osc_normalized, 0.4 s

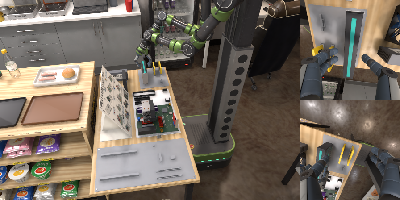R 389 -318 193, 0 0 -100, -91 -40 0, 102, tips 0 -60 145, 12 59 146, -12 59 146. L 496 -173 126, -6 0 -100, 100 1 -6, 57, tips 0 37 145, 12 -37 146, -12 -36 146. Base. Camera 577 1328 1068, -6 -75 -65, -99 11 -4

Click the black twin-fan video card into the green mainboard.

[0.000, 0.000, 0.000, 0.000, 0.000, 0.000, -0.63, 0.000, 0.000, 0.000, 0.000, 0.000, 0.000, 0.000, 0.000, 0.000, -0.001, -0.005, -0.139, 0.000, 0.000, 0.000, 0.09, 0.000, 0.000, 0.000, 0.000, 0.000, 0.000, 0.000, 0.000, 0.000, 0.000, 0.000, 0.000]
